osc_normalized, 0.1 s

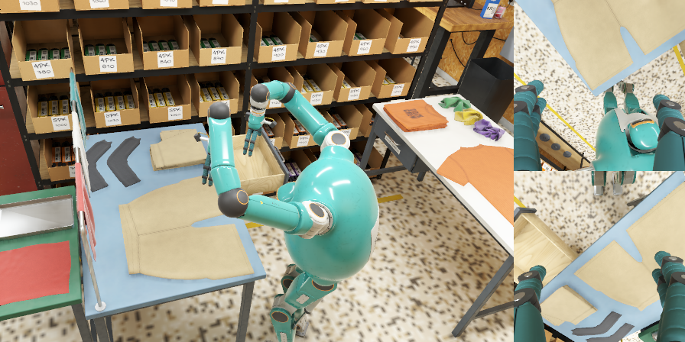R 355 -108 1187, 0 0 -100, -1 100 0, 126, tips 0 -75 146, 12 74 147, -12 74 147. L 393 199 1265, 0 0 -100, 0 -100 0, 126, tips 0 75 145, 12 -74 147, -12 -74 147. Base. Camera -48 1293 2279, 20 -73 -65, -94 -34 10

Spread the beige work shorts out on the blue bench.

[-0.017, 0.076, -0.054, 0.000, 0.000, 0.033, -0.79, 0.000, 0.035, 0.000, 0.000, -0.035, 0.000, 0.000, -0.035, 0.000, 0.044, 0.039, -0.068, 0.002, 0.001, 0.034, -0.80, 0.000, -0.032, 0.000, 0.000, 0.033, 0.000, 0.000, 0.033, 0.000, 0.000, 0.000, 0.000]
